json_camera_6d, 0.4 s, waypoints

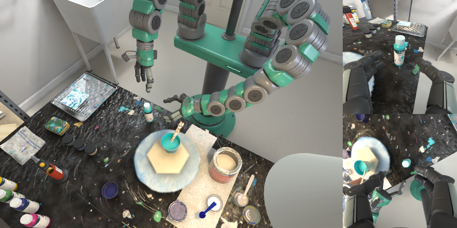R -108 -123 782, -10 76 64, -44 -61 66, 64, tips 0 -41 145, 12 40 147, -12 40 147. L -31 -24 888, -91 7 41, 19 -81 55, 69, tips 0 44 146, 12 -43 147, -12 -43 147. Camera 1592, -1 -56 -83
{"right": {"position": [-0.108, -0.123, 0.782], "rotation": [-0.893, 0.214, -0.397, -0.439, -0.608, 0.661], "gripper": 0.064, "thumb": [0.000, -0.041, 0.145], "index": [0.012, 0.040, 0.147], "middle": [-0.012, 0.040, 0.147]}, "left": {"position": [-0.031, -0.024, 0.888], "rotation": [-0.372, -0.580, -0.724, 0.186, -0.811, 0.554], "gripper": 0.069, "thumb": [0.000, 0.044, 0.146], "index": [0.012, -0.043, 0.147], "middle": [-0.012, -0.043, 0.147]}}

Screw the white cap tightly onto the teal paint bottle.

{"right": {"position": [-0.108, -0.125, 0.778], "rotation": [-0.892, 0.210, -0.399, -0.440, -0.607, 0.662], "gripper": 0.065, "thumb": [0.000, -0.041, 0.145], "index": [0.012, 0.040, 0.147], "middle": [-0.012, 0.041, 0.146]}, "left": {"position": [-0.029, -0.024, 0.887], "rotation": [-0.376, -0.580, -0.723, 0.189, -0.811, 0.553], "gripper": 0.069, "thumb": [0.000, 0.044, 0.146], "index": [0.012, -0.043, 0.147], "middle": [-0.012, -0.043, 0.147]}}
